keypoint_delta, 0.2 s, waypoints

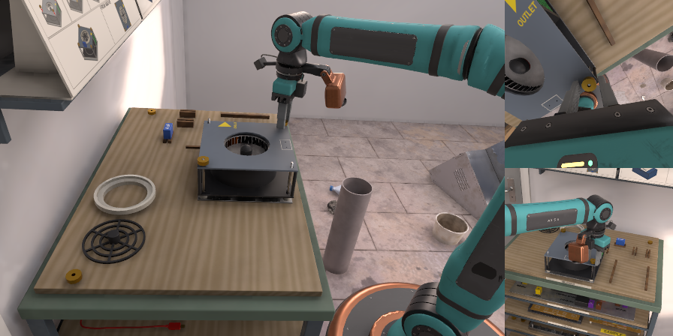R 112 435 870, 0 100 -1, 36 0 93, 34. Camera 560, 4 56 83, 100 -7 0

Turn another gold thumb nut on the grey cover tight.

R499500499522500497480500505
